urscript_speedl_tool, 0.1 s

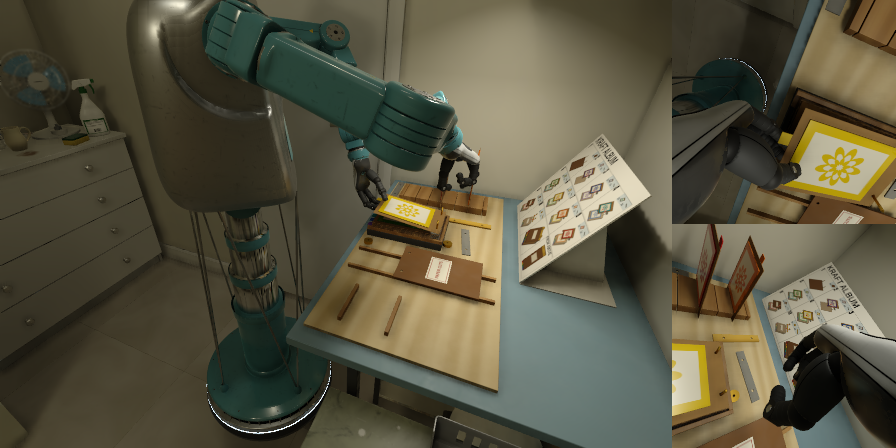R 289 358 739, 0 100 0, 95 0 31, 13, tips 17 27 107, 18 67 108, 6 44 74. L 131 454 872, 56 45 -69, 35 -89 -28, 15, tips 15 -32 124, 21 -62 125, 4 -62 126. Base. Camera 540, 0 52 85, 100 1 0

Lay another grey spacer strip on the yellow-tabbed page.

speedl(in_tool([0.002, -0.004, -0.001, 0.00, 0.00, 0.00]), a=5) # right
rq_move(219) # right
set_thumb([0.000, 0.000, 0.000]) # right
set_index([0.000, 0.000, 0.000]) # right
set_middle([0.000, 0.000, 0.000]) # right
speedl(in_tool([-0.029, -0.029, -0.056, 0.08, 0.01, 0.00]), a=5) # left
rq_move(216) # left
set_thumb([0.000, 0.000, 0.000]) # left
set_index([0.000, 0.000, 0.000]) # left
set_middle([0.000, 0.000, 0.000]) # left
set_base([0.000, 0.000, 0.00])
